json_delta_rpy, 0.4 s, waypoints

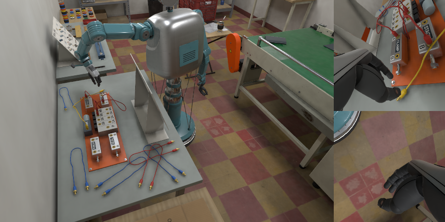R -21 -416 443, -68 -22 -70, 73 -11 -67, 25, tips 15 27 124, 21 67 125, 4 67 126. L 167 573 884, 1 -6 -100, 97 23 0, 14, tips 15 -26 124, 16 -67 125, 7 -44 75. Base. Camera -1139 1018 1795, 57 -48 -67, -63 -78 2

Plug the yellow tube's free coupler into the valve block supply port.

{"right": {"position": {"x": -0.1, "y": 0.0, "z": 0.0}, "thumb": {"thumb_x": 0.1, "thumb_y": -0.2, "thumb_z": 0.0}, "index": {"index_x": 0.0, "index_y": 0.2, "index_z": 0.0}, "middle": {"middle_x": 0.0, "middle_y": 0.3, "middle_z": -0.7}}, "left": {"position": {"x": 0.5, "y": -11.0, "z": -22.3}, "rotation": {"roll": -27.5, "pitch": -1.6, "yaw": 5.5}, "grip": 0.14, "thumb": {"thumb_x": 0.1, "thumb_y": -0.1, "thumb_z": 0.0}, "index": {"index_x": -0.1, "index_y": 0.2, "index_z": -0.1}, "middle": {"middle_x": 0.0, "middle_y": -0.1, "middle_z": 0.1}}}
